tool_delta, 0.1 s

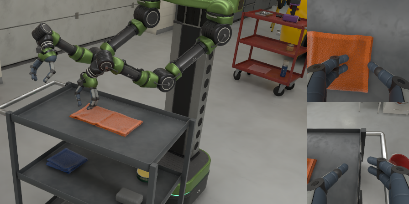R -480 676 1549, -19 79 -58, -95 0 32, 40, tips 0 -29 145, 12 28 147, -12 28 147. L -255 759 1471, -10 97 -24, -89 2 46, 41, tips 0 30 145, 12 -28 147, -12 -28 146. Camera 1637, 4 44 90, 100 -8 0

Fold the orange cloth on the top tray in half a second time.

R500502499500500499499t500500500i500500500m500500500 L495502519501492500499t500500500i500500500m500500500
